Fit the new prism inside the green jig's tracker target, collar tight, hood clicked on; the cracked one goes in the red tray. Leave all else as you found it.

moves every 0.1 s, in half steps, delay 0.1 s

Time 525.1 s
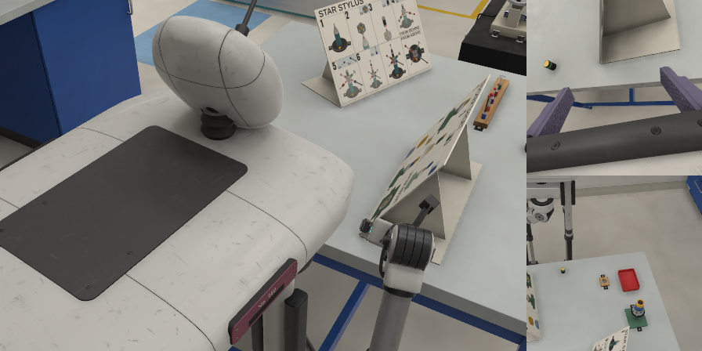C538 R567711471509565576592523470110e538752391

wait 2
B500502500
B500505499
B500507499
B501509499
B501511499
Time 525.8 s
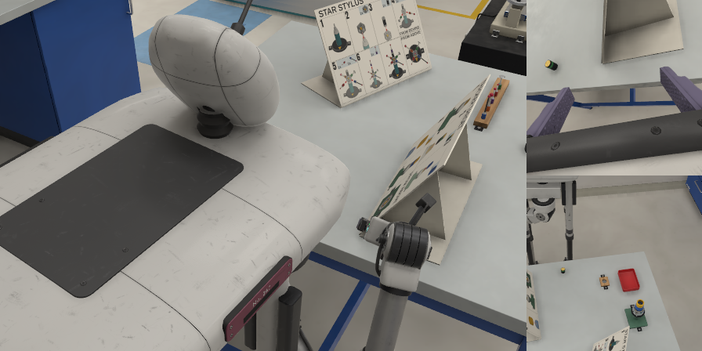C538 R565711472509565576592523469110e536752391

B501514498
B500516498
B500518498
B501520498
B501522497
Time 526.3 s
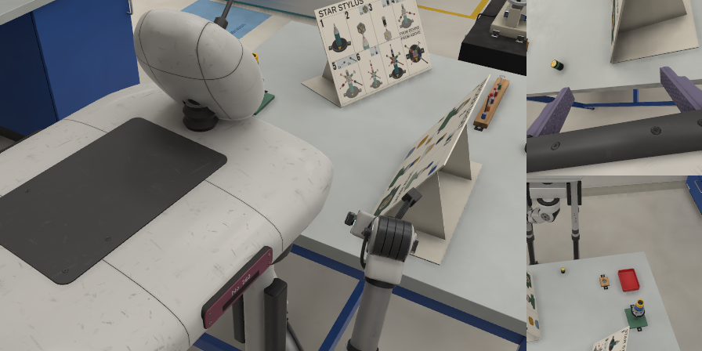C538 R560711476509565576592523469110e530752396

B501524497
B501526497
B502527497
B502529496
B501531496
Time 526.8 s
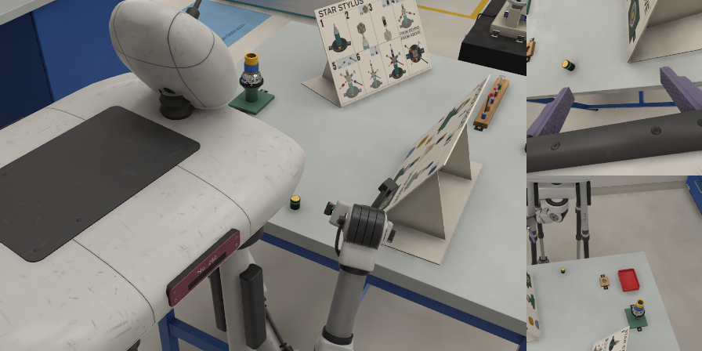C538 R551711483510565575592523468110e520752403

B501533496
B501535496
B502536495
B502538495
B502539495
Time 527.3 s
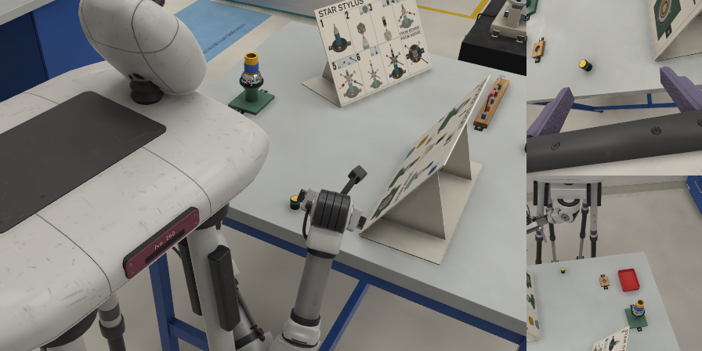C538 R537711494511565575591523466110e506752413

B502540495
B502541495
B502543495
B502544495
B502544495
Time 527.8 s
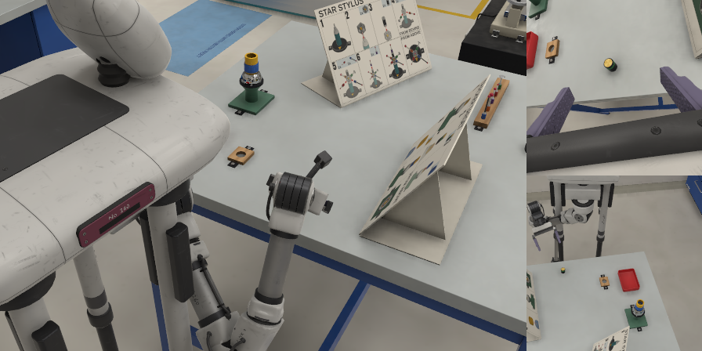C538 R521711506513565575591523465110e489752426

B502545494
B502546494
B502546494
B502547495
B502547494
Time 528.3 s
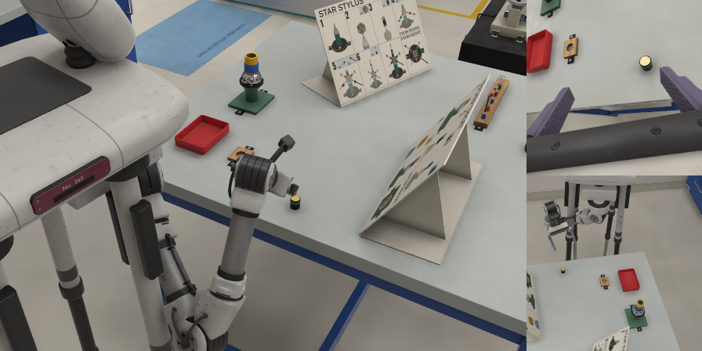C538 R504711519514565575590523463110e471752440

B502548494
B503548494
B503548494
B502547494
B502547494
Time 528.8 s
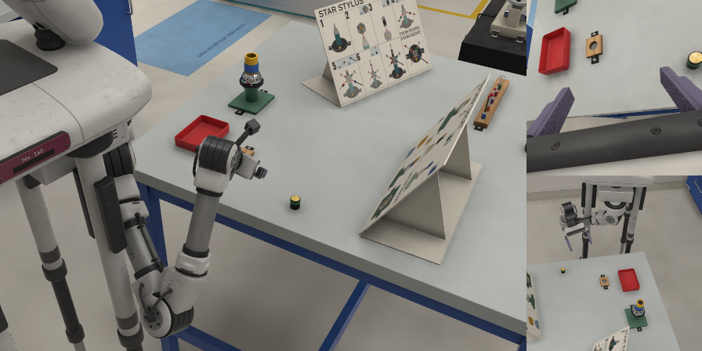C538 R487711534516565574589523461110e452752455

B502547494
B502547495
B502546495
B502545494
B502545494
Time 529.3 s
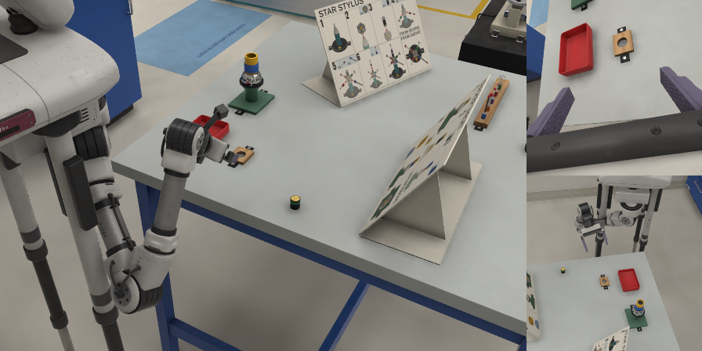C538 R470711549518565574588523459110e434752471

B502544495
B502543495
B502542495
B502541495
B502540495
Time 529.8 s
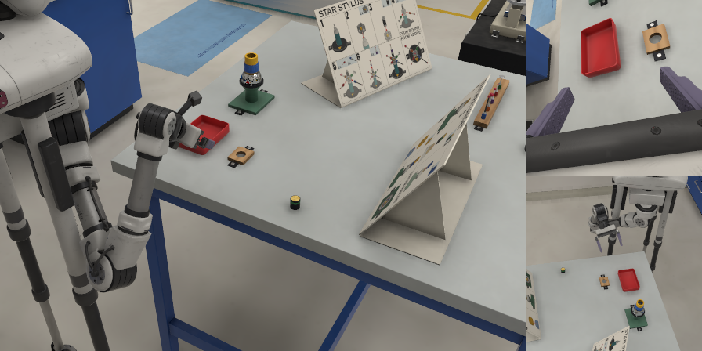C538 R455711563519565574587523457110e417752486

B502538495
B502537495
B502535496
B501534496
B501532496
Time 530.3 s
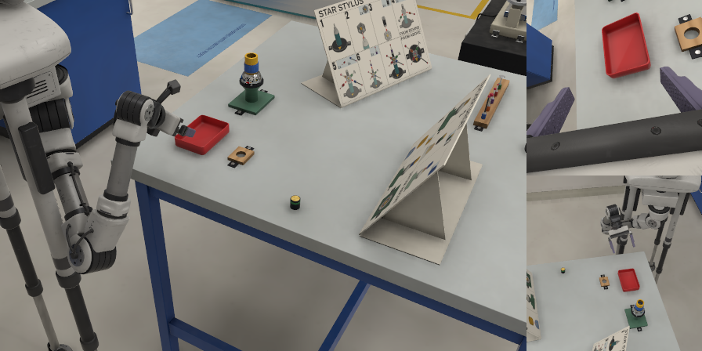C538 R442711576520565573587523456110e402752499

B501531496
B502529496
B502527497
B501525497
B501523497
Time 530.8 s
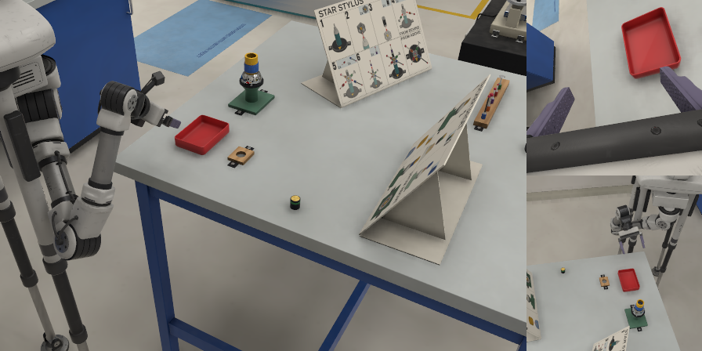C538 R432711585521565573586523454110e391752510

B501521497
B501519498
B500517498
B500515498
B501512498
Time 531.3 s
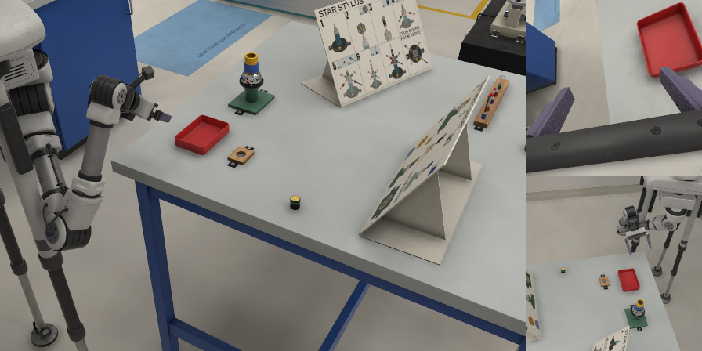C538 R426711592522565573586523454110e384752517

B501510499
B500508499
B500506500
hold
B500501500
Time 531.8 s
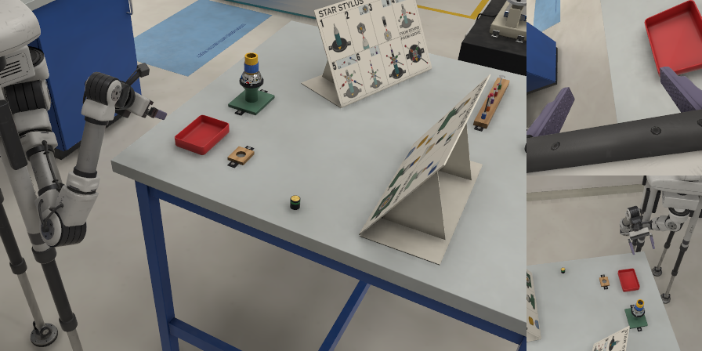C538 R423711595522565573585523453110e380752521

hold
hold
hold
hold
R520492518496504504460e512458474
R542484536490508508460e538422462
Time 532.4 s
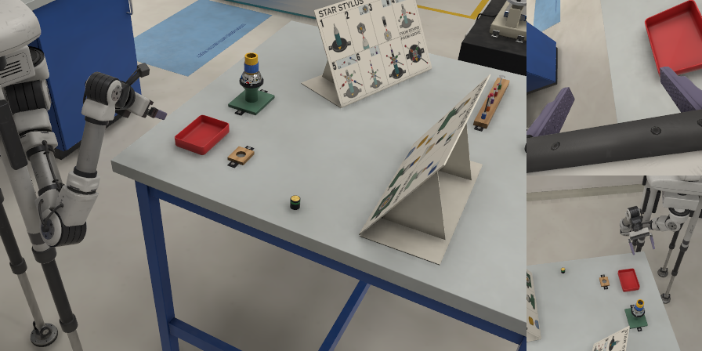C538 R423711595522565573585523453110e380752521

R561480553484512510460e574400475
R573476565482514510500
R579472573482518510460
R581470573482520508470
R581470573482520506500
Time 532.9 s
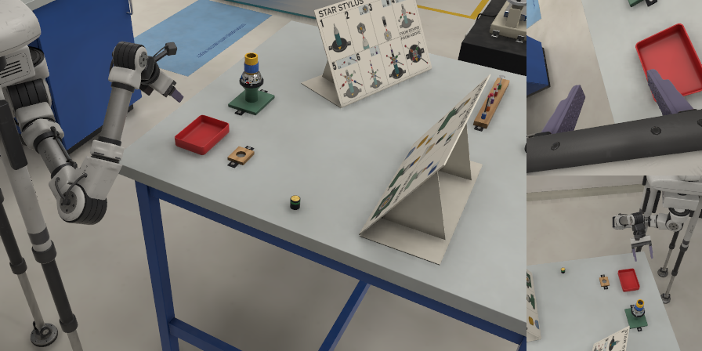C538 R439706609523576561578523441073e399727517

R583470573484520504500
R583472575484520502500
R585474575484522500500
R585476575486524498500
R585480575488524496500
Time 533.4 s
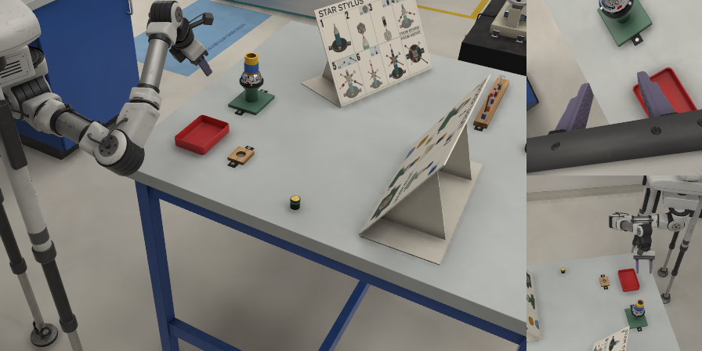C538 R461698628529586543565515425058e421700532

R587486575488522494500
R585492573488522492500e541454592
R577498565492520490500e531464582
R565504557494518490500e523478570
R552508543496514492500e515488552
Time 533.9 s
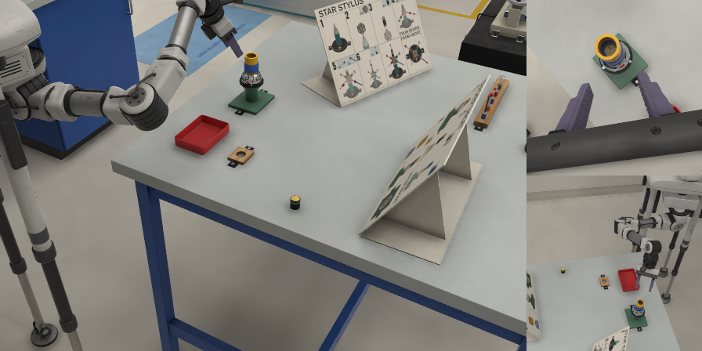C538 R483695646540588527549504413058e433685555

R538510532496510494500
R522506516
hold
hold
R500500500
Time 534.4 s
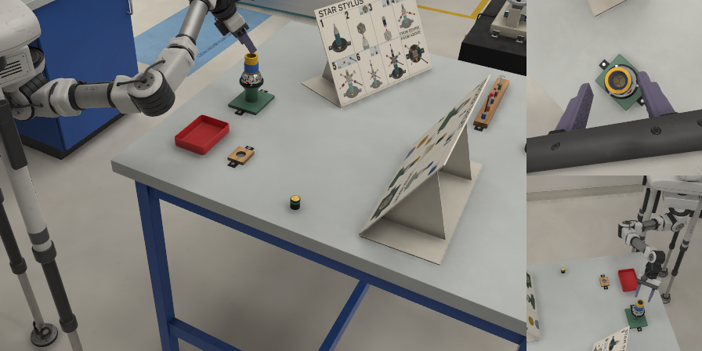C538 R491697653545587521543500410058e436682564

R502504502
R510518502
R518534502500502502500
R516540502
R508538500
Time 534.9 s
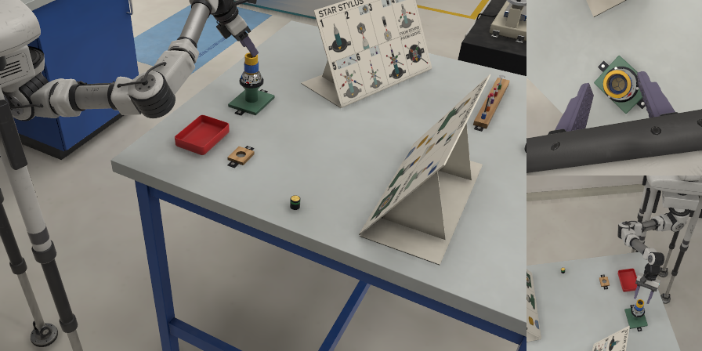C538 R492699654545587521543500410058e436684564

R500530500
R500522500
hold
hold
R498500500500500500460
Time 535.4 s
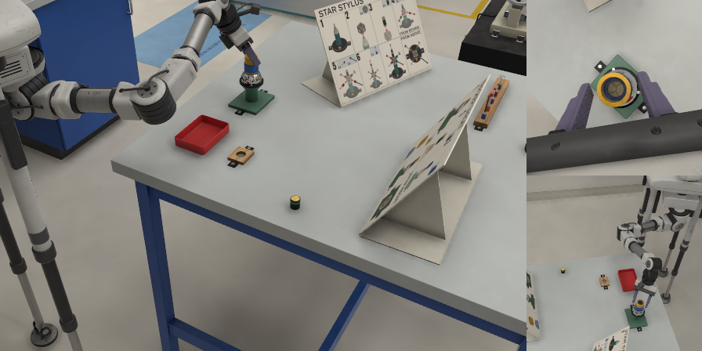C538 R494707654545587521542500409058e436688563

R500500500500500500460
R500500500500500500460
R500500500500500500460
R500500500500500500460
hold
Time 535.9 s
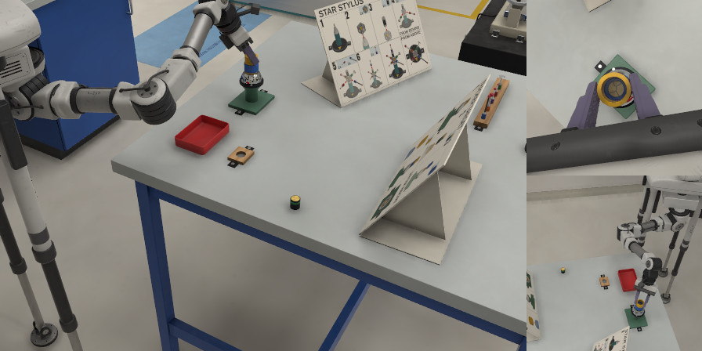C538 R494707654545587521542500409039e436688563

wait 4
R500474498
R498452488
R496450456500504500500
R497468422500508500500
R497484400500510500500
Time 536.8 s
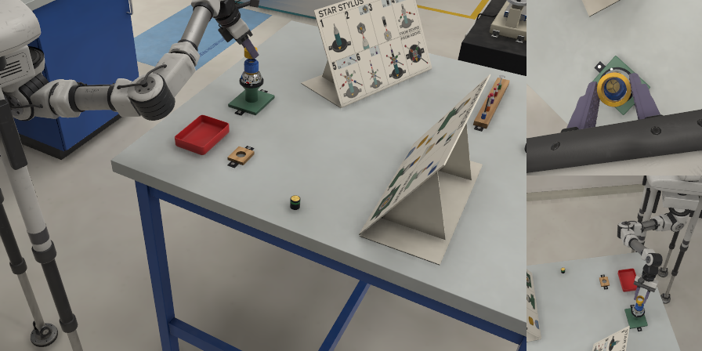C538 R493700650545587520541500409039e435684562

R495498396500510500500
R495526402500510500500
R497550412500510500500
R499576432500510502500
R498592456500510502500
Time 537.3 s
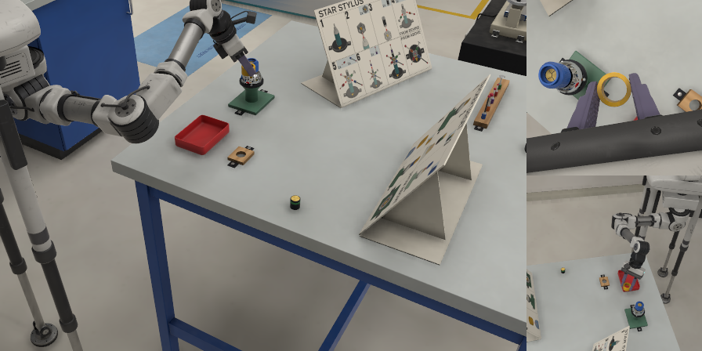C538 R492703624547587517532500405038e427689542

R500604478498510500500
R500606488498510500500e490564486
R500600494500510500500e492558492
R500590498500508500500e494550498
R500570500e494536498
